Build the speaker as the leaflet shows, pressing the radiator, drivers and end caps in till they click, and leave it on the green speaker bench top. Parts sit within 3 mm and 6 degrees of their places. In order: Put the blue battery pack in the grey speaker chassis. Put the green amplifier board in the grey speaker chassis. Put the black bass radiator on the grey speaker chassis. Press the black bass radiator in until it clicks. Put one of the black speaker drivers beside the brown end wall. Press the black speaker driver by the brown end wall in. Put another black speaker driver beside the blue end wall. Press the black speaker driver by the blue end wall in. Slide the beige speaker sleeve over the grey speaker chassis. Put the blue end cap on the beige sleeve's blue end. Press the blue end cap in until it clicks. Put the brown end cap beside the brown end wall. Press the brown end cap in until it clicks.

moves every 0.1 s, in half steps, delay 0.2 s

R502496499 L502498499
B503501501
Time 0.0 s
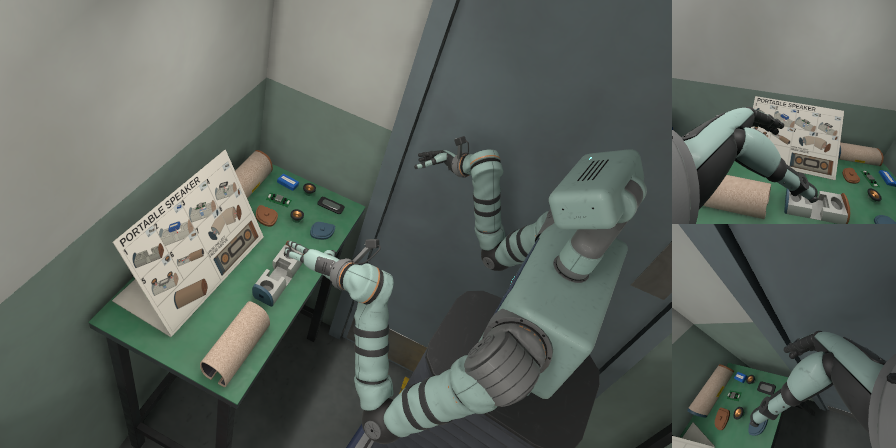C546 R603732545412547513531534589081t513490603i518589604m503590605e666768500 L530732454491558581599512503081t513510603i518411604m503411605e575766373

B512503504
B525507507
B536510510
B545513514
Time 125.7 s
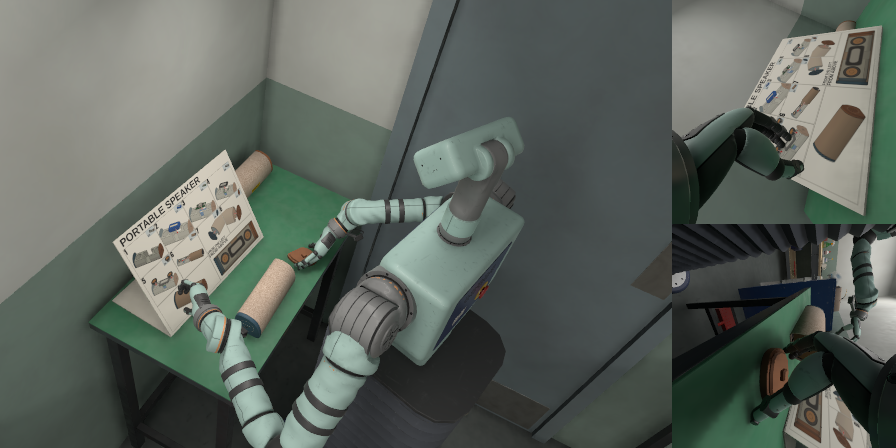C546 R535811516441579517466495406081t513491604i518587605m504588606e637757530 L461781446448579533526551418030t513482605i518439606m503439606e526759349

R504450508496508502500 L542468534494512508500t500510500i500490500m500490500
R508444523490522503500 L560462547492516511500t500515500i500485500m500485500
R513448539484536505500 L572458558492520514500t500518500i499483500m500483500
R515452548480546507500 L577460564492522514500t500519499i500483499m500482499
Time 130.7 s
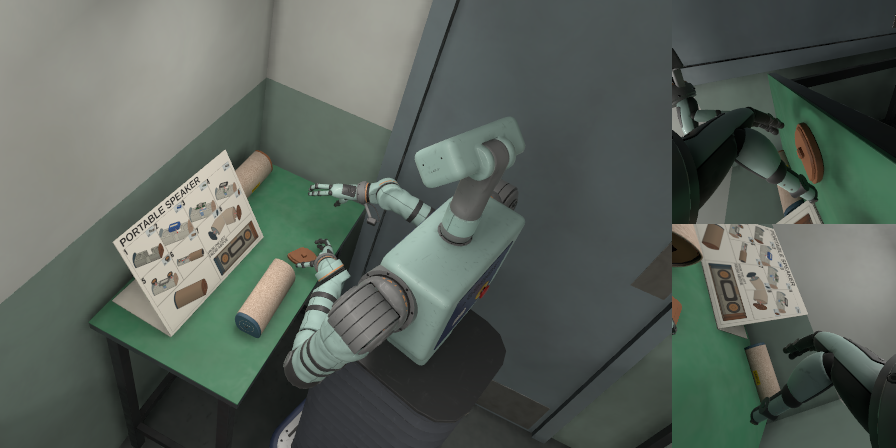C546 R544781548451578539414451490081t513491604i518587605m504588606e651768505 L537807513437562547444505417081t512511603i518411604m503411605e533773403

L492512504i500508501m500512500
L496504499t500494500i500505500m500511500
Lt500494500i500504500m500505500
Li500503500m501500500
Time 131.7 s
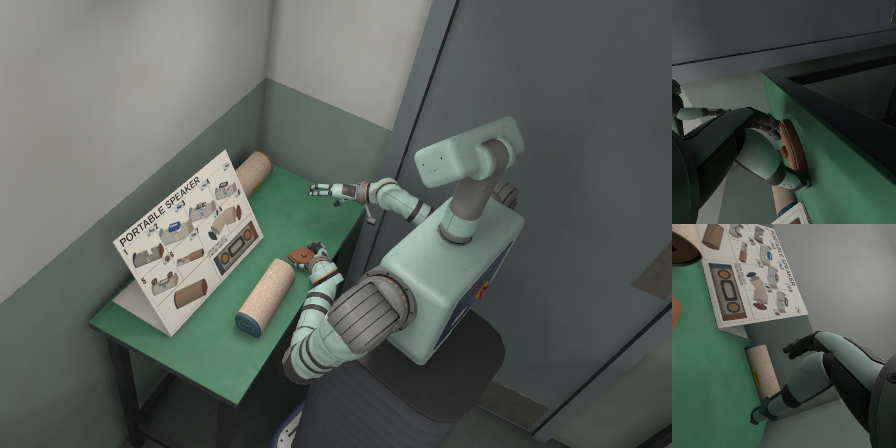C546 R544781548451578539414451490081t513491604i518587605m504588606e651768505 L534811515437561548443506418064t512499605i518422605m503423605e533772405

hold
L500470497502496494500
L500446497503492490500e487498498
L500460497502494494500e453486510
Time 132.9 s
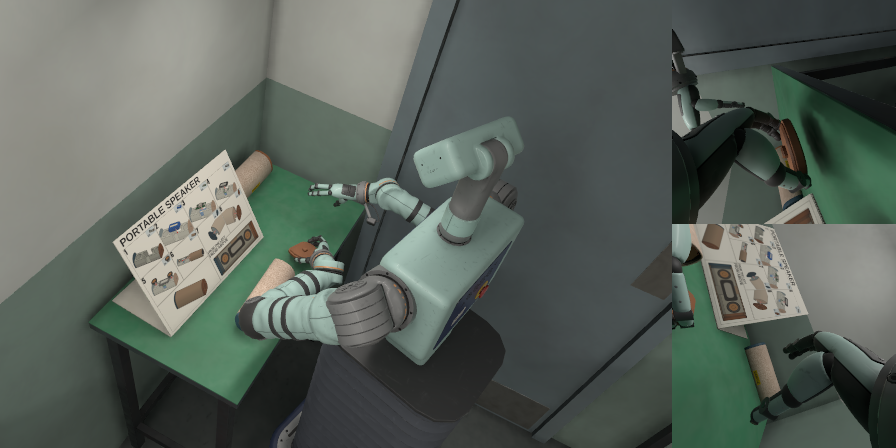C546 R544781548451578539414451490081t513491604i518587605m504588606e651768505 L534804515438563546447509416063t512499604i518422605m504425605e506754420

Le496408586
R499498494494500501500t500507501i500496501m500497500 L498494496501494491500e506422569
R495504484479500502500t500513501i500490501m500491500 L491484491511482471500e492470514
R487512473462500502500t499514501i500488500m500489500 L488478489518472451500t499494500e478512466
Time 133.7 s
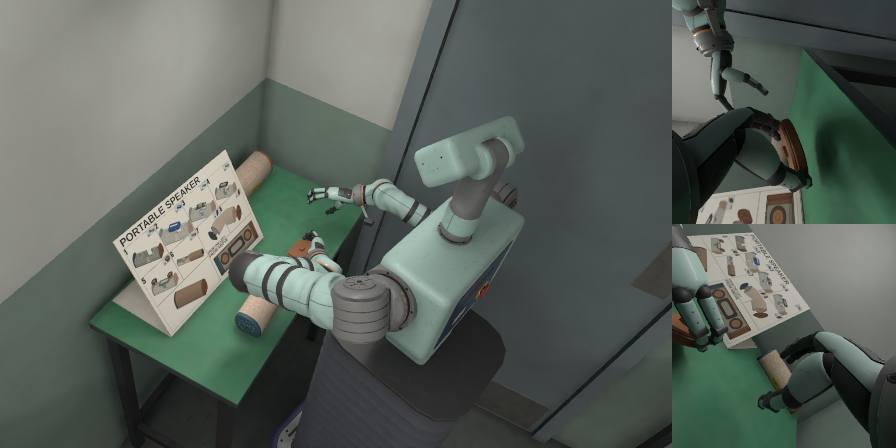C546 R541785541450586513414449507056t512506605i518574606m504575606e649769505 L532801513453577543475536410063t513499604i518422605m504425605e498734435

R478526459435502497500t500504500i500494500m500495500 L487486488512458447500
R479526457436502496500t500503500i500495500m500495500 L485486489509458447500
R479526457438500494500t500502499i500496499m500499499 L485486489506456448500
R477528456437500491500t500500499i500498500m500499500 L487488488502454447500e512530469
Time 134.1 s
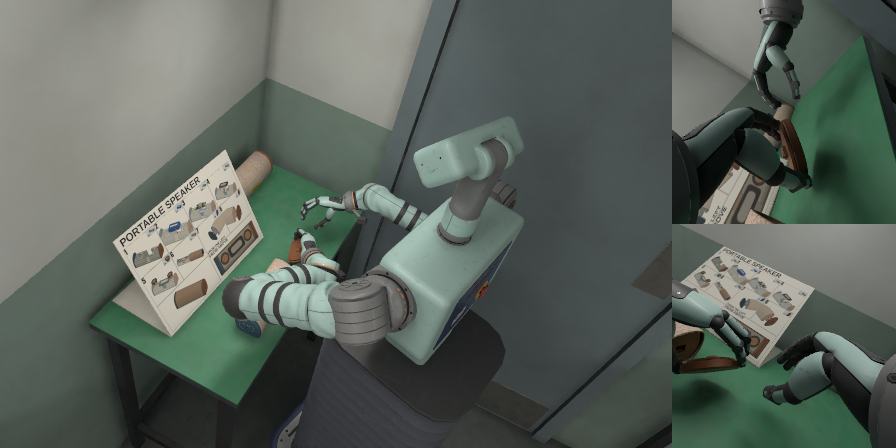C546 R535791531452582471414461532035t513516605i518563606m504563606e643770506 L530799511476588540521546414063t512499604i518422605m504425605e496743424

R476528458437500491500t500501500m500499500 L485486489499454447500e512524477
R476528458442498492500 L485486489497454450500e515526479
R479532457452498492500 L485488489492454450500e519526484
R481536459464498491500 L485486489489454450500e520522490
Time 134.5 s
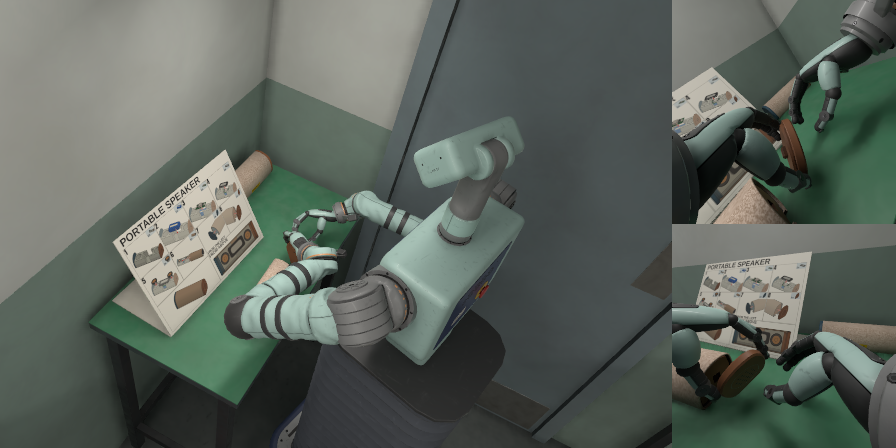C546 R530798520456562435412485545032t513517604i518561606m504562605e637770508 L527797509500593537565528430063t512499604i518422605m504425605e498749417

R483534465481498496500 L485486489485454452500e522520497
R489530475494500498500 L488492489483458455500e523518502
R495516484 L489510487484464461500e520516503
L491526489487472471500e516512502
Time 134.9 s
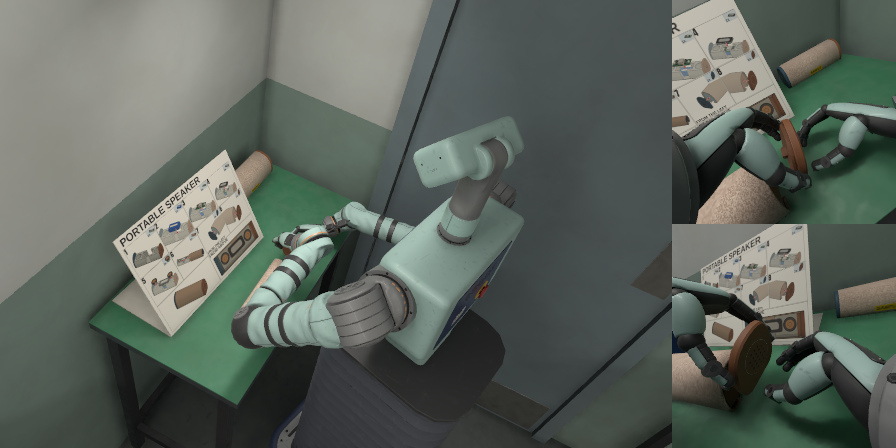C546 R526805512460547421411500545031t513518605i518561606m504561605e630771506 L524795506524592532590492457063t512499604i518422605m504425605e503754414

L493538490492484484500
L496538492
L499522494
R501496498
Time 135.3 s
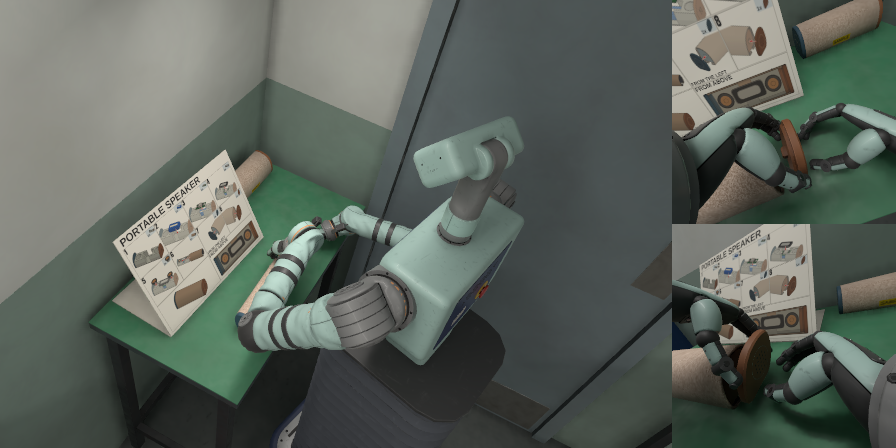C546 R526807511460547422411500546031t513518605i518561606m504561605e629772504 L523801504536589529592471474063t512499604i518422605m504425605e506757414

hold
hold
R501498491500510500500 L501500496499516502500
R502498484500518500500 L499502492496530502500
R501496481502520501500 L498502489496530502500
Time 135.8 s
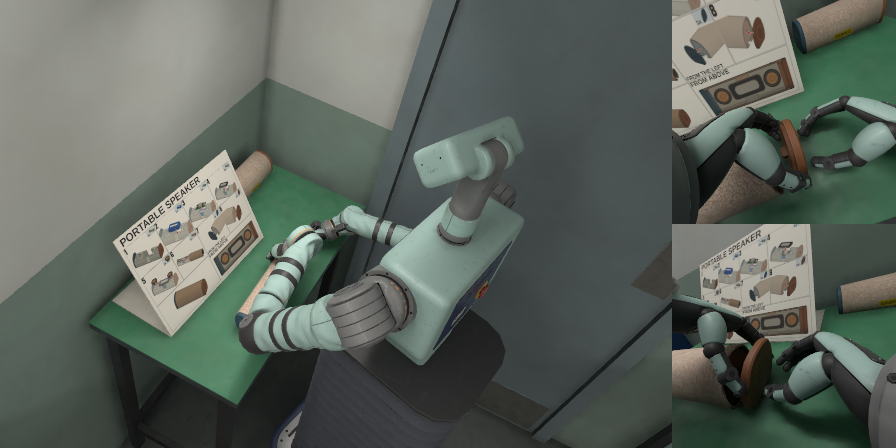C546 R526807511460547422411500546031t513518605i518561606m504561605e629772504 L523803504535589529592472474063t512499604i518422605m504425605e507758413

R501496481502522501500 L500500490497526500500
R501498481500522500500 L499500492498516499500
R503498482499520502500e519504474 L498502493500506500500t500495500i500504500
R501496488499512502500e513500492 L498502493t500498500i500501500
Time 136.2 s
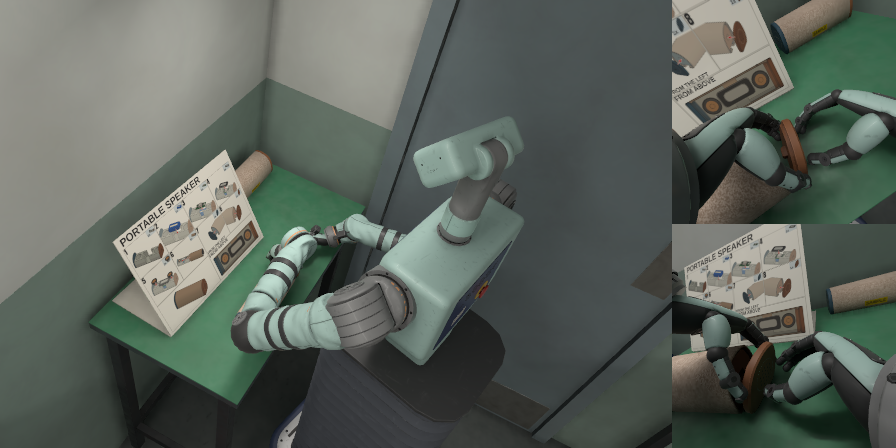C546 R526807508448548429419500559031t513518605i518561606m504561605e633774496 L522804502539590519585472456063t512499604i518422605m504425605e502755412

Lt500501500i500499500m500499500
Lt500502500i500499500m500498500
Lt500502500i500498500m500497500
Lt500503500i500498500m500497500
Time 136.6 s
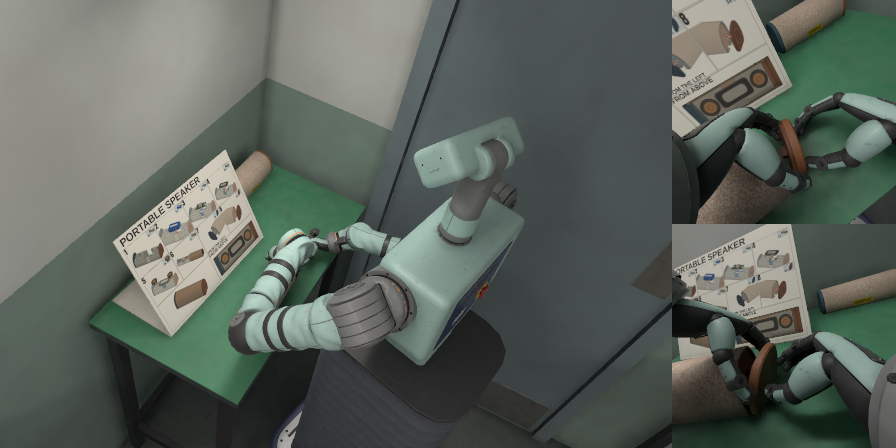C546 R525806506442547434425500566031t513518605i518561606m504561605e636774493 L522805501540590518584472453064t512499604i518421605m504425605e502755411

Lt500505500i500495500m500493500
Lt500506500i500495500m500492500
hold
hold
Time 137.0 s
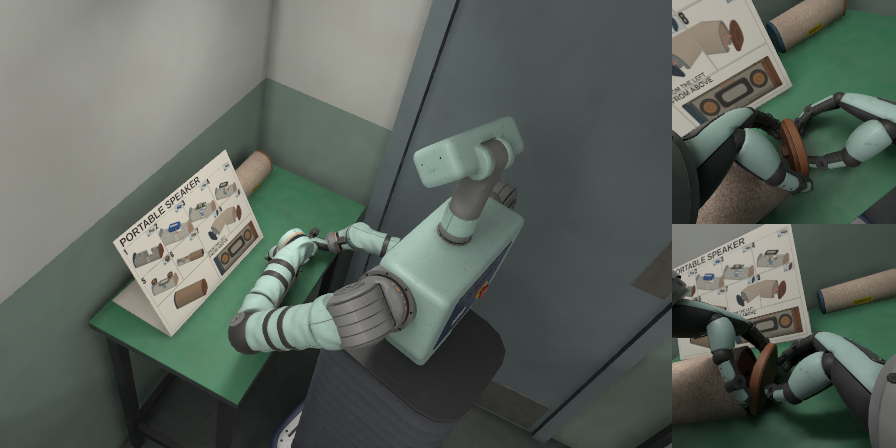C546 R525807506442547434425500566031t513518605i518561606m504561605e636774493 L522805501540590518584472454072t512503604i518418605m504421605e502755411

hold
hold
hold
hold
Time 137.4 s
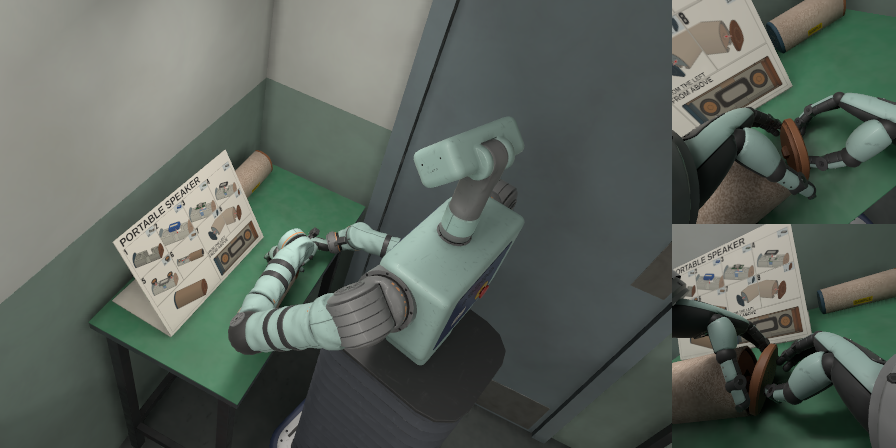C546 R525807506442547434425500566031t513518605i518561606m504561605e636774493 L522805501540590518584472454081t512508604i518414605m504414605e502755411

hold
hold
L494470495
L485442489e473480493
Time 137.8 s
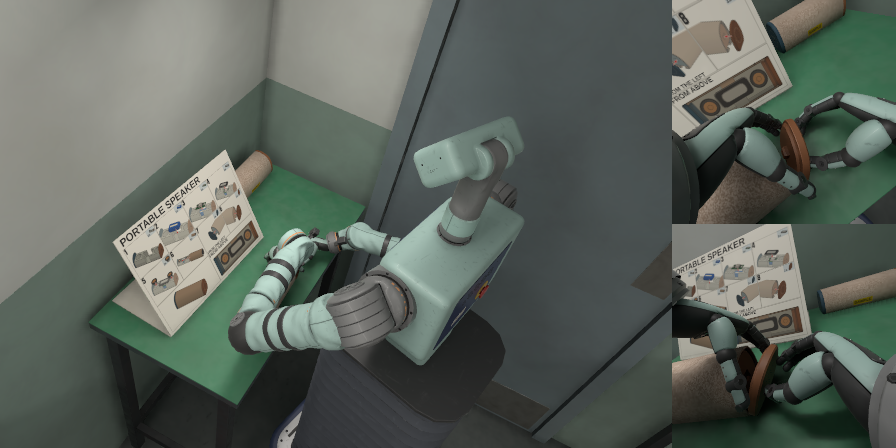C546 R525807506442547434425500566030t513518605i518561606m504561605e636774493 L522805501540590518584472454081t512508604i518414605m504414605e502755411

L484430478506498502500e469480478
L487430463515494506500t501496500i500504500m500503500e476490455
R501496496500494500500 L499448437531488512500t501491500i500509500m500509500
R498496493501490498500 L513470415544484515500t500493501i500506501m500501500
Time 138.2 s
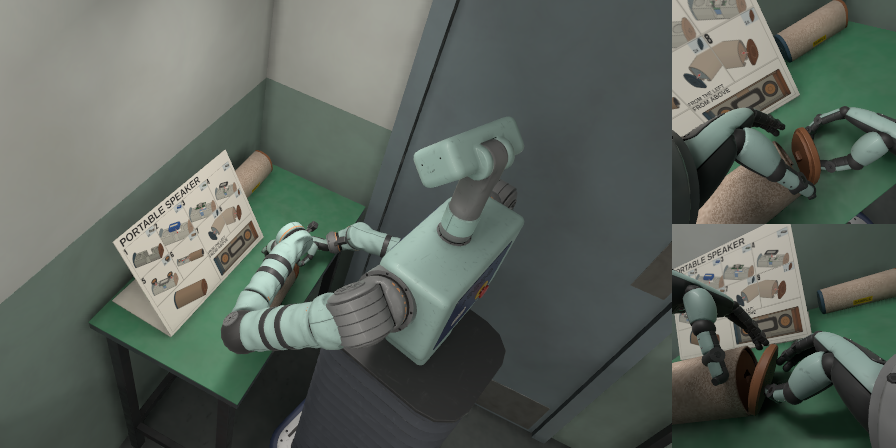C546 R525807506442547434425500566030t513518605i518561606m504561605e636775493 L519795499539590520585473454081t512508604i518414605m504414605e497752408

R495496494501488498500 L517486423542486514500t500483501i500510501m500506500
R495496494500488500500 L515500446532488511500t500499500i500502500m500502500
R495498496500486500500 L510518473518494506500t500499499i500502499m500505500
R494500498500486500500 L506530492t500502499i500501499m500505500e507504483
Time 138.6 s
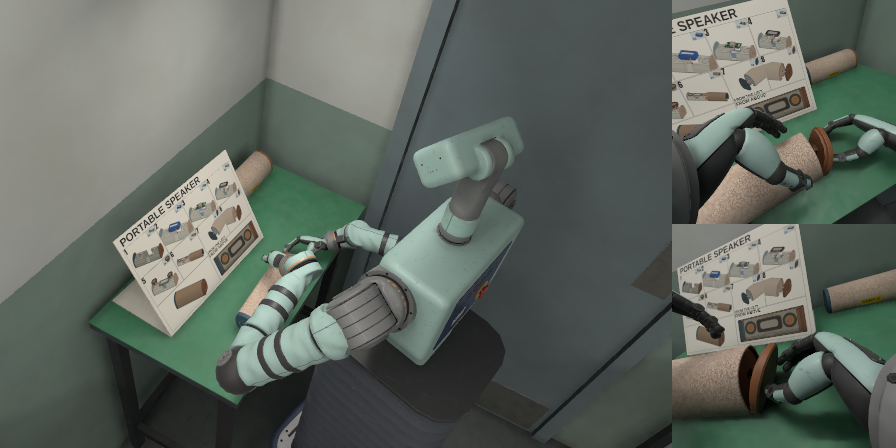C546 R525806505446547430421500561030t513518605i518561606m504561605e634774496 L520787485527584547591494458064t513498605i518423606m504419605e499756386

R494498498500488500500 L501526498t501478498i499514500m500509500e501500496
R495496496500488500500 L501514498t500499500i500501500m500502500e501502498
R495496494500488500500 L501506498e503502500
R496498492500488500500 L504506498e502502501
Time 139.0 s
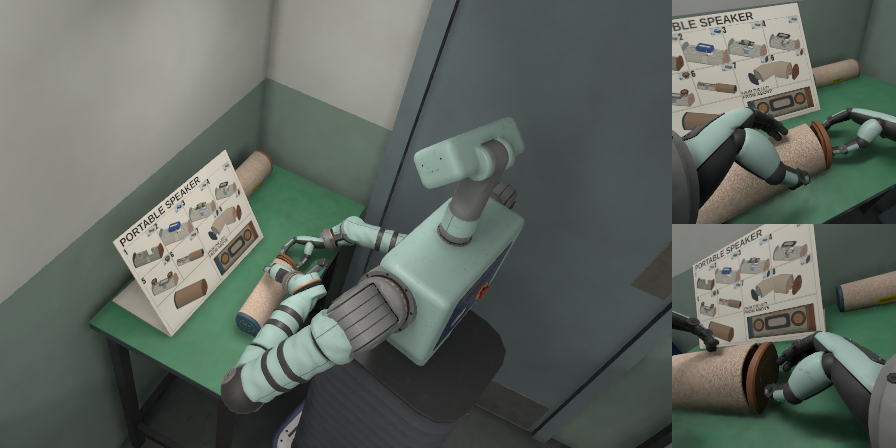C546 R524807504453547425415500553030t513518605i518561606m504561605e631773501 L521793482524581554592500460052t513492605i518429605m504426605e502758380

R496496492 Lm498499501
R496498492
R492498494
R490496497 L501504498
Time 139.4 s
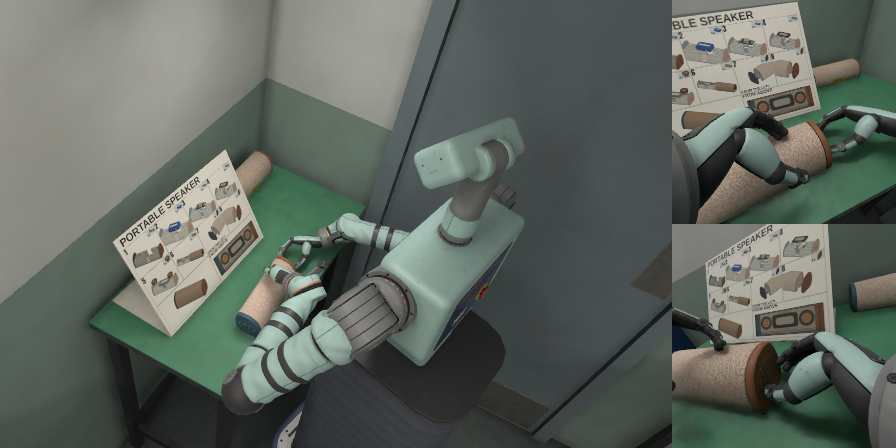C546 R523807503459547422411500546030t513518605i518561606m504561605e629773503 L521793481523580555592501460056t513494605i518427605m505426605e502758380

Lm497501501
R499498494
R505498494t502502500
R509498491t503502500i500500499
